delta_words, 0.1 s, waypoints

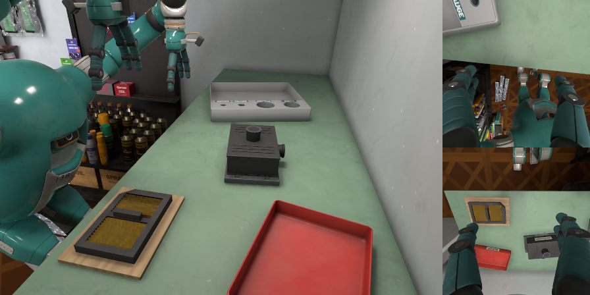R -202 141 572, 0 100 0, 16 0 99, 126, tips 0 -75 146, 12 74 147, -12 74 147. L -132 244 903, 0 100 0, -16 0 -99, 126, tips 0 75 145, 12 -74 147, -12 -74 147. Base. Camera 402, 1 47 88, 100 -1 0

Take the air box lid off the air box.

R right 0 L right 0 B527495499
